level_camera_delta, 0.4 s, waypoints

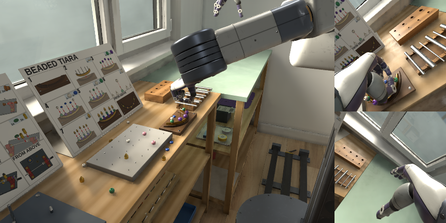R 280 119 1259, 0 100 0, -89 0 45, 96, tips 15 -12 123, 21 106 124, 4 106 125, -13 107 122, -28 104 102. L 61 413 918, 6 99 9, 85 0 -53, 0, tips 18 -35 106, 19 -56 108, 6 -45 63, -10 -43 56, -22 -41 51. Base. Camera 475, 0 44 90, 100 1 0

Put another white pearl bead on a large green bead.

L499508500t501494498i501506497m500501500r500500500l500500500 B500500500
